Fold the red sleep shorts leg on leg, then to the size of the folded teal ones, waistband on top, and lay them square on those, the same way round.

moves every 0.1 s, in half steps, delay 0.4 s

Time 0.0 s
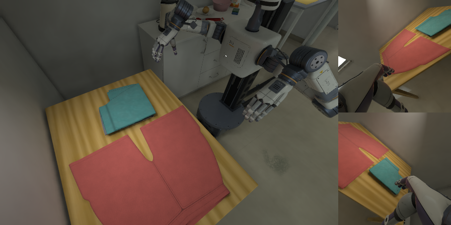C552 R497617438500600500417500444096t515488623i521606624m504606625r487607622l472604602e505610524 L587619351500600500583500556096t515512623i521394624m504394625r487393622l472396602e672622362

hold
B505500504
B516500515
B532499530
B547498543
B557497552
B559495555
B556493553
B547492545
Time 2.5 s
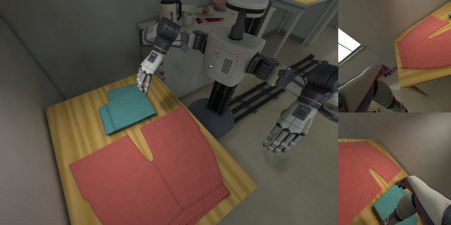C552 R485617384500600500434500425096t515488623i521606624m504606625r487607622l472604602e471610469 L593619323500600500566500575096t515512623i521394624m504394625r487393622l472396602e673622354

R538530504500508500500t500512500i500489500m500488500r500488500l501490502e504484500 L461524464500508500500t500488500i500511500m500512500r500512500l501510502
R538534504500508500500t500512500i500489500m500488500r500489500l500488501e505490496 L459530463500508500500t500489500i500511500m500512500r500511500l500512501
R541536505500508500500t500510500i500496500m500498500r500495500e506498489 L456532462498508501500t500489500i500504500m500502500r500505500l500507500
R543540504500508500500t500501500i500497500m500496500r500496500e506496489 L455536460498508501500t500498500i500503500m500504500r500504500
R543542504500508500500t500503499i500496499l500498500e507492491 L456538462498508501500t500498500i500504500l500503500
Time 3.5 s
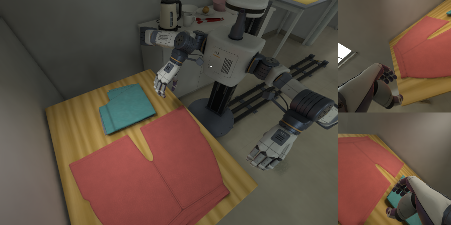C552 R501631385499600500426499433045t515517624i521576625m504577625r488577622l472580609e472606468 L576630307500600500574500567045t515483625i521423626m504423625r488423622l473420609e660624348

R532550504500506500500e508506482 L458548472498506501500
R530550505500506500500 L461550475500506500500
R528550504500506500500 L464552476500506500500
R526548504500506500500 L467554477500506500500
R521548504 L470552480
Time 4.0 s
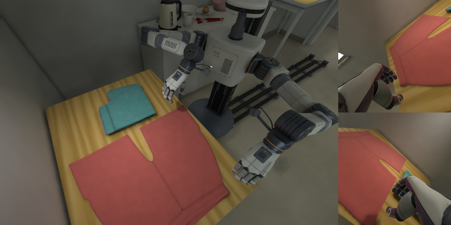C552 R510643386500600500422500438043t515518624i521576626m504576625r488577622l472579609e474604464 L565641299500600500578500562043t515482624i521424625m504424625r488423622l473421609e652628346

R519546505500504500500 L473550481499504503500
R515542505500504500500 L476544484
R514536503500504500500 L479540487500504500500
R512532502 L485534489
R507520501500502500500 L491524493
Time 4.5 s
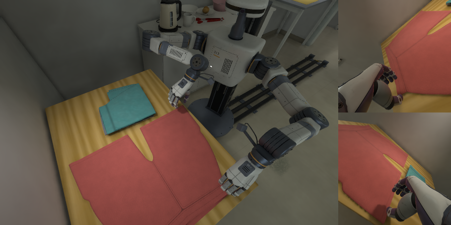C552 R517656388500600500419500441044t515518624i521576626m504576625r488577622l472579609e476610459 L556655293501600500581499558044t515482624i521423625m504424625r488423622l473421609e643633344

hold
L499500498
L500498500
hold
R500502500 L500502500
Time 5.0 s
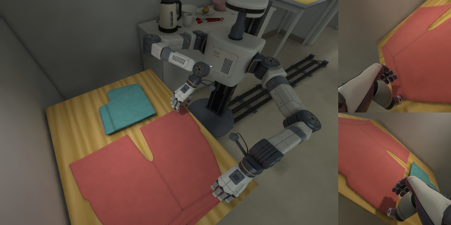C552 R519663388499600500418499443044t515518624i521576626m504576625r488577622l472579609e477613456 L552663290500600500583499556044t515482624i521423625m504424625r488423622l473421609e640636344

R500508500 L500506500
R500512500501500497500 L497512499
R500514500 L497514499
R500512500 L497514499
R500512500 L499512498
R500512500 L499512498
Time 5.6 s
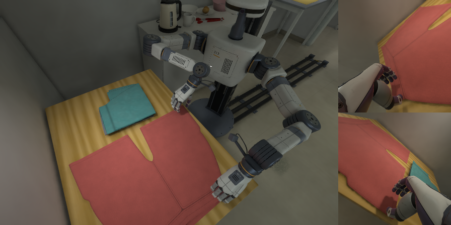C552 R520664388499600500417499444044t515518624i521576626m504576625r488577622l472579609e477613456 L552664290500600500583500556044t515482624i521423625m504424625r488423622l473421609e640636344

R500514500 L497512499498500501500
R500512500 L497510499
L498506501
R500502500 L500502500
hold
